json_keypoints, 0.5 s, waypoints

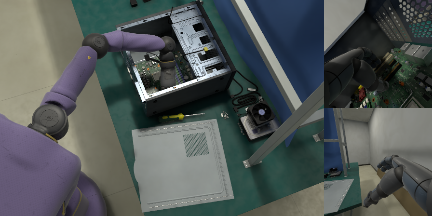R 470 -92 259, 21 76 -61, 92 6 39, 83, tips 17 -11 104, 26 92 107, 7 92 107. L 348 625 39, 12 -19 -97, -51 83 -22, 51, tips 17 -6 105, 26 -73 107, 7 -73 107. Camera 563 15 1400, -13 37 -92, 91 42 3
{"right": {"points": [444.9, -183.2, 332.3, 422.6, -94.7, 239.0, 517.1, -88.6, 278.7], "thumb": [16.7, -10.8, 104.2], "index": [26.3, 91.8, 106.6], "middle": [7.2, 91.8, 106.6]}, "left": {"points": [333.4, 647.5, 156.0, 330.3, 654.8, 31.0, 366.3, 595.4, 47.0], "thumb": [17.0, -5.8, 105.4], "index": [26.3, -72.6, 106.5], "middle": [7.2, -72.6, 106.5]}}

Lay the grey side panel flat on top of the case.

{"right": {"points": [444.6, -183.3, 332.3, 422.3, -94.8, 239.1, 516.7, -88.7, 278.8]}, "left": {"points": [311.1, 679.4, 182.5, 308.8, 683.2, 59.2, 341.3, 637.2, 70.5], "thumb": [16.9, -13.5, 105.4], "index": [26.3, -67.8, 105.9], "middle": [7.2, -69.3, 106.4]}}
